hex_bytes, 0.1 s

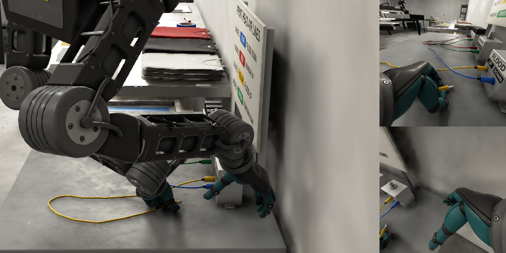R 106 563 1197, -34 85 41, 93 26 24, 96, tips 15 -12 123, 21 106 124, 4 106 125, -13 107 122. L -30 667 1367, 47 83 30, 54 -1 -84, 2, tips 17 -33 106, 18 -57 108, 6 -44 74, -10 -40 66. Base. Camera 666, 1 32 95, 100 -2 0

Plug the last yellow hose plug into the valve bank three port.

8008008008008008000008008008008008008008008008008008008008287FC7C37F07FF817FFF8077CA7E680E82C7DF800800800800800800800800800
